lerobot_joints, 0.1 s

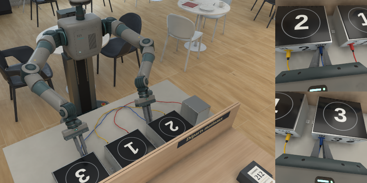R joints 91 40 -106 60 -96 45 27, 884 -414 54, 56 0 -83, -1 -100 -1, 13. L joints 89 10 -105 59 -108 51 63, 886 27 51, 56 -12 -82, 0 -99 14, 13. Torso joints 683. Base. Camera 1685 -678 1128, -63 47 -62, 58 81 3
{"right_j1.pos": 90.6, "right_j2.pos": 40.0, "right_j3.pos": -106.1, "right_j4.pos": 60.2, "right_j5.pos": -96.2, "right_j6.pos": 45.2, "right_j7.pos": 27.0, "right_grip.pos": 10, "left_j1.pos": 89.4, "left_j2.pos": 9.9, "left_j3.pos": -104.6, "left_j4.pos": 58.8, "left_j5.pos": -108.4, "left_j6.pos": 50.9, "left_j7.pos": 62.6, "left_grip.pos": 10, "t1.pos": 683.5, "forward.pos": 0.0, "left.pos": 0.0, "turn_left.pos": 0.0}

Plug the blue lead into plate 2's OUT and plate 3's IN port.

{"right_j1.pos": 90.0, "right_j2.pos": 39.1, "right_j3.pos": -105.7, "right_j4.pos": 58.1, "right_j5.pos": -96.2, "right_j6.pos": 44.0, "right_j7.pos": 26.2, "right_grip.pos": 0, "left_j1.pos": 89.2, "left_j2.pos": 9.9, "left_j3.pos": -104.8, "left_j4.pos": 58.7, "left_j5.pos": -109.6, "left_j6.pos": 49.9, "left_j7.pos": 63.3, "left_grip.pos": 0, "t1.pos": 683.5, "forward.pos": 0.0, "left.pos": 0.0, "turn_left.pos": 0.0}
